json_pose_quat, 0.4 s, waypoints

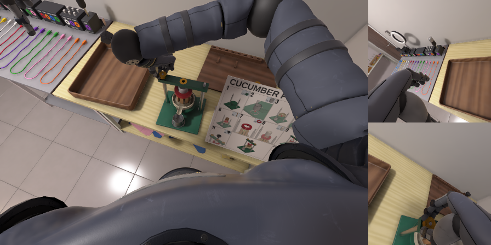R 513 -10 210, 1 0 -100, 73 -69 0, 14, tips 16 30 123, 26 53 123, 7 66 125, -10 43 56, -22 42 51. L 552 271 429, 1 0 -100, -97 -26 0, 96, tips 15 12 123, 21 -106 124, 4 -106 125, -13 -107 122, -28 -104 102. Base. Head -12 66. Camera 109 -10 652, 40 -9 -91, -21 -98 0
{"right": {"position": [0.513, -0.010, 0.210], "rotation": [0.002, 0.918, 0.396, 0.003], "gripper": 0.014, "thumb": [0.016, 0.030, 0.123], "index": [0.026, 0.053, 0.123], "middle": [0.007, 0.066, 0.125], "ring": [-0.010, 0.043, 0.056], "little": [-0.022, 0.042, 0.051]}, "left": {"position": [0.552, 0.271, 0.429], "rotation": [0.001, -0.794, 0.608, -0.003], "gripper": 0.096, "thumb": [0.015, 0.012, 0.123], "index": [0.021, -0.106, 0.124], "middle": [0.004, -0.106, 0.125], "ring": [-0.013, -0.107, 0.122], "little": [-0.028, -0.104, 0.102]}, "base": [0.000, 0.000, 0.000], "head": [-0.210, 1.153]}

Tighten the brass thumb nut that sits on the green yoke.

{"right": {"position": [0.514, -0.013, 0.209], "rotation": [0.001, 0.960, 0.279, -0.002], "gripper": 0.000, "thumb": [0.020, 0.068, 0.107], "index": [0.020, 0.037, 0.117], "middle": [0.005, 0.042, 0.116], "ring": [-0.010, 0.041, 0.057], "little": [-0.021, 0.041, 0.052]}, "left": {"position": [0.551, 0.269, 0.430], "rotation": [0.001, -0.794, 0.608, -0.002]}}
